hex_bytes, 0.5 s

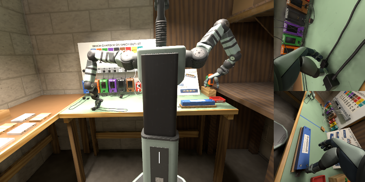R 579 271 1065, 0 100 0, -79 0 62, 76, tips 13 -5 104, 18 83 105, 3 84 105, -10 84 102. L -374 431 1155, -32 94 8, -23 1 -97, 32, tips 13 -17 104, 20 -62 105, 5 -62 106, -8 -34 56. Base. Camera 447, -1 25 97, 100 5 0

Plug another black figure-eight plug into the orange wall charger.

7FD7FA8028008008000E380080080080080080080080080080080080080A81681C800800800A647FE7D67FF8028268068008397FF800800800800800800
